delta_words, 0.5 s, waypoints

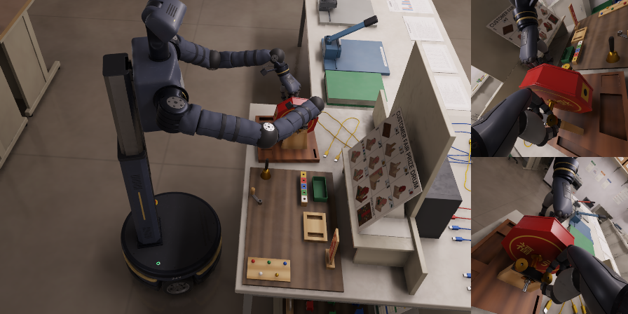R 332 1359 1497, 0 100 0, 10 0 100, 10, tips 15 28 124, 15 62 125, 7 44 72, -10 40 63, -21 39 58. L 268 1361 1644, 0 100 0, -69 0 72, 8, tips 15 -29 124, 16 -62 126, 6 -43 72, -10 -40 64, -21 -40 58. Base. Camera 1535, 1 73 69, 100 -2 0

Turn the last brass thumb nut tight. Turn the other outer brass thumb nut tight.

R right 1 cw 23 close 10t503523493i504480492m500500494r500500496l500501496 L up 1 cw 22 close 8t505474491i504524489m500500494r500500496l500500496 B500500500
